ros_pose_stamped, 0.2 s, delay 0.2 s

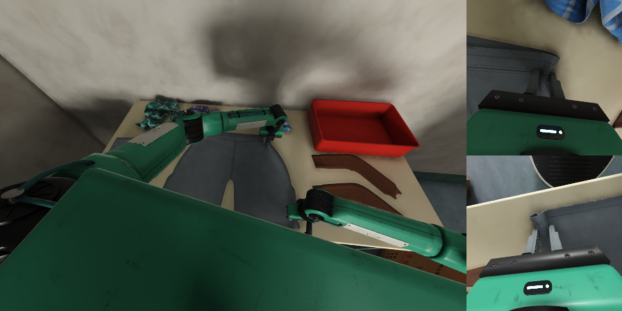R 321 -181 14, 1 1 -100, -19 98 1, 21. L 679 -1 15, 11 3 -99, 20 -98 0, 23. Base. Head 17 57. Camera 120 19 697, 51 16 -84, 29 -96 0
right_pose: {position: {x: 0.3214, y: -0.1809, z: 0.0142}, orientation: {x: -0.097, y: 0.995, z: 0.005, w: 0.004}}
right_gripper: {position: 0.0205}
left_pose: {position: {x: 0.6794, y: -0.0012, z: 0.0150}, orientation: {x: -0.993, y: -0.099, z: -0.056, w: 0.008}}
left_gripper: {position: 0.0226}
base: {forward: 0.0000, left: 0.0000, turn_left: 0.000}
head: {pan: 0.299, tilt: 1.001}

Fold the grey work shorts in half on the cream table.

right_pose: {position: {x: 0.3198, y: -0.1749, z: 0.0125}, orientation: {x: -0.097, y: 0.995, z: 0.006, w: 0.003}}
right_gripper: {position: 0.0072}
left_pose: {position: {x: 0.6780, y: 0.0070, z: 0.0110}, orientation: {x: -0.993, y: -0.100, z: -0.056, w: 0.007}}
left_gripper: {position: 0.0083}
base: {forward: -0.0002, left: 0.0000, turn_left: 0.000}
head: {pan: 0.300, tilt: 1.000}
